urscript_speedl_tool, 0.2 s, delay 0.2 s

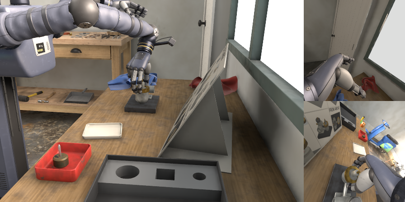R -35 308 1030, 1 100 -1, -40 0 -92, 53, tips 14 12 124, 24 80 125, 6 80 125, -11 43 56, -22 42 51. L -57 50 1359, 83 50 -26, -41 23 -88, 96, tips 15 12 123, 21 -106 124, 4 -106 125, -13 -107 122, -28 -104 102. Base. Camera 396, 0 33 94, 100 -1 0

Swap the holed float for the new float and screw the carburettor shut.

speedl(in_tool([0.002, 0.005, 0.003, -0.01, 0.00, -0.19]), a=5) # right
rq_move(118) # right
set_thumb([-0.011, -0.038, 0.002]) # right
set_index([0.002, 0.023, 0.002]) # right
set_middle([-0.001, 0.025, 0.004]) # right
set_ring([0.000, 0.000, 0.000]) # right
set_little([-0.001, 0.000, 0.007]) # right
speedl(in_tool([0.000, 0.000, 0.000, 0.00, 0.00, 0.00]), a=5) # left
rq_move(0) # left
set_thumb([0.000, 0.000, 0.000]) # left
set_index([0.000, 0.000, 0.000]) # left
set_middle([0.000, 0.000, 0.000]) # left
set_ring([0.000, 0.000, 0.000]) # left
set_little([0.000, 0.000, 0.000]) # left
set_base([0.000, 0.000, 0.00])
